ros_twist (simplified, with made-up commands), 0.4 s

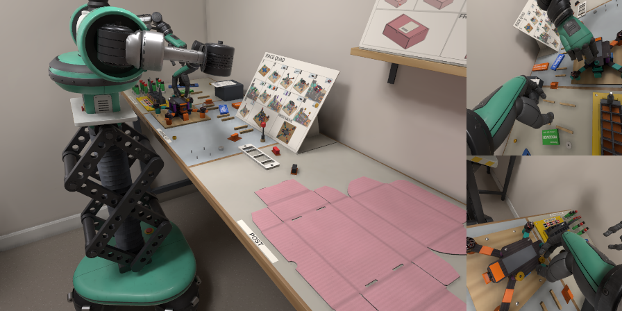R 324 149 93, 1 0 -100, -55 84 -1, 22, tips 15 28 124, 24 65 125, 7 65 125, -10 40 66, -21 39 60. L 382 354 185, 0 0 -100, -63 77 0, 21, tips 15 -22 125, 15 -72 125, 6 -43 74, -10 -40 66, -22 -39 60. Base. Camera -97 -1147 494, 41 78 -47, 89 -46 -1

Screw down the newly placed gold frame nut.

right_twist: {linear: {x: -0.002, y: 0.003, z: 0.001}, angular: {x: 0.01, y: 0.02, z: 1.99}}
right_gripper: {position: 0.022}
right_thumb: {thumb_x: 0.000, thumb_y: 0.000, thumb_z: 0.000}
right_index: {index_x: 0.000, index_y: 0.000, index_z: 0.000}
right_middle: {middle_x: 0.000, middle_y: 0.000, middle_z: 0.000}
right_ring: {ring_x: 0.000, ring_y: 0.000, ring_z: 0.000}
right_little: {little_x: 0.000, little_y: 0.000, little_z: 0.000}
left_twist: {linear: {x: 0.000, y: 0.000, z: 0.000}, angular: {x: 0.00, y: 0.00, z: 0.00}}
left_gripper: {position: 0.021}
left_thumb: {thumb_x: 0.000, thumb_y: 0.000, thumb_z: 0.000}
left_index: {index_x: 0.000, index_y: 0.000, index_z: 0.000}
left_middle: {middle_x: 0.000, middle_y: 0.000, middle_z: 0.000}
left_ring: {ring_x: 0.000, ring_y: 0.000, ring_z: 0.000}
left_little: {little_x: 0.000, little_y: 0.000, little_z: 0.000}
cmd_vel: {linear: {x: 0.000, y: 0.000}, angular: {z: 0.000}}
